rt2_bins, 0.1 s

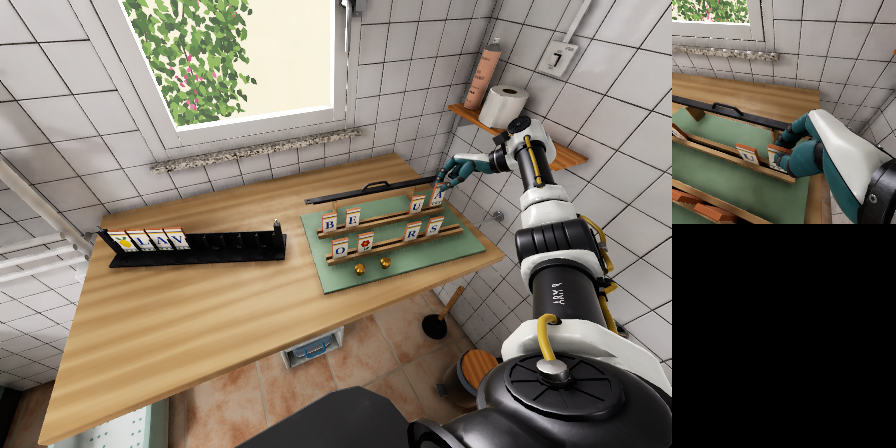R 490 -604 109, 9 57 -82, 99 -17 0, 2, tips 15 38 124, 23 55 125, 6 55 126, -10 40 62, -21 40 56. Base. Camera 90 -45 570, 62 -33 -72, -45 -89 2

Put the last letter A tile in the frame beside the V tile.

0 129 132 144 128 128 127 255 128 128 128 128 128 128 128 128 128 128 128 127 128 128 127 128 128 128
